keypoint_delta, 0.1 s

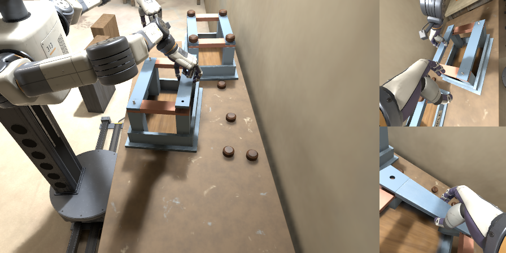R -16 604 830, -1 100 0, 99 1 -10, 44, tips 15 17 124, 24 76 125, 6 76 125, -10 43 56, -22 42 51. L -175 512 1053, 0 100 0, -67 0 74, 63, tips 15 -8 124, 24 -86 126, 6 -86 126, -10 -40 66, -21 -39 60. Camera 821, -1 73 68, 100 1 0

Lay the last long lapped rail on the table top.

R499500501515500498485500501t502525495i499487498m499486496r500499500l500500500 L500500500497500503503500496t500500500i500500500m500500500r500500500l499500500
